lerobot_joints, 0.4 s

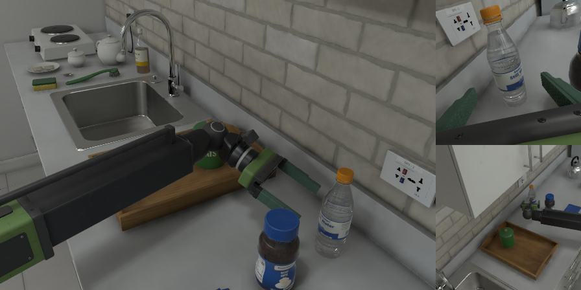R joints -60 301 111 78 86, 691 637 108, 89 -29 -35, -31 -95 -1, 110. Torso joints 577. Camera 662 -37 636, -21 83 -51, 97 25 1
{"j1.pos": -59.8, "j2.pos": 301.3, "j3.pos": 110.9, "j4.pos": 78.5, "j5.pos": 86.4, "grip.pos": 100, "t1.pos": 577.5}

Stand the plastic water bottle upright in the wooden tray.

{"j1.pos": -59.8, "j2.pos": 305.7, "j3.pos": 111.4, "j4.pos": 79.5, "j5.pos": 86.2, "grip.pos": 100, "t1.pos": 577.5}
